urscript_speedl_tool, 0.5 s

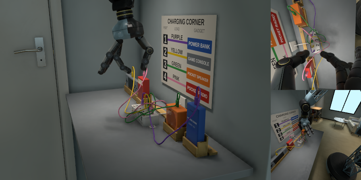R -7 184 991, 16 98 -7, -98 15 -9, 34, tips 0 -33 175, 30 123 158, 0 24 177, -30 119 162. Camera 393, -1 27 96, 100 2 0

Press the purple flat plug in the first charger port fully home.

speedl(in_tool([-0.093, -0.028, 0.089, -0.27, -0.17, -0.41]), a=5)
rq_move(189)
set_thumb([0.000, -0.002, 0.002])
set_index([0.000, 0.002, 0.000])
set_middle([0.000, 0.013, 0.003])
set_ring([0.000, 0.003, -0.001])
